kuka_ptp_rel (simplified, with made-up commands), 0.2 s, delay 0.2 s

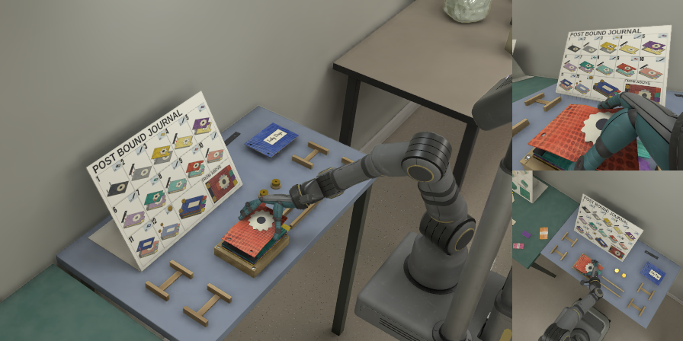R joints -73 21 -63 133 124 43 -74, 462 207 67, 6 71 -70, 100 -1 7, 81, tips 12 -16 100, 18 89 104, 3 93 103. Torso joints 457. Base. Camera -220 1197 1264, 44 -63 -64, -80 -60 4

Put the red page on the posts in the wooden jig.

PTP_REL {A1 1.25, A2 1.76, A3 1.06, A4 -0.06, A5 1.62, A6 2.01, A7 -0.39}
